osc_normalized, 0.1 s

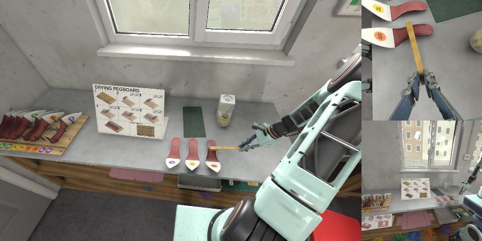R 448 -149 61, 8 44 -90, 99 5 11, 13. Base. Head 6 49. Camera -5 142 762, 66 7 -75, 10 -99 0

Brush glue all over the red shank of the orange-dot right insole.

[0.000, 0.000, 0.000, 0.000, 0.000, 0.000, 0.87, 0.000, 0.000, 0.000, 0.000, 0.000]
